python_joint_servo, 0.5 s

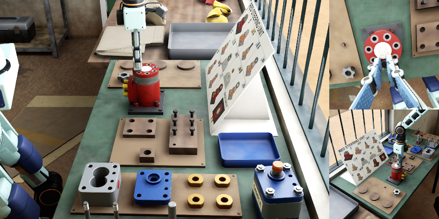R joints -13 24 -7 114 4 41 12, 462 58 968, 0 0 -100, -14 -99 0, 12. Torso joints 400. Base. Camera 314 -1095 1527, 16 83 -53, 98 -21 -2
arm.servo_j([-0.231, 0.427, -0.116, 1.998, 0.074, 0.721, 0.209])
arm.gripper.move(0.012)
torso.move(0.400)
base.move(0.000, 0.000, 0.000)

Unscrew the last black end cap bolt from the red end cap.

arm.servo_j([-0.015, 0.424, 0.158, 2.001, -0.100, 0.728, -0.800])
arm.gripper.move(0.007)
